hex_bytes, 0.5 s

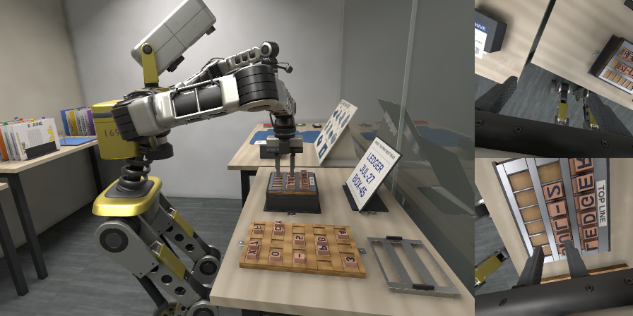R 139 310 853, 0 100 0, 98 0 -20, 33. L 132 116 1173, 0 100 0, 3 0 -100, 110. Base. Camera 1183, -2 28 96, 100 5 0

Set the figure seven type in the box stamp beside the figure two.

2366A78F0800800800B3E800800800800800800000800800800
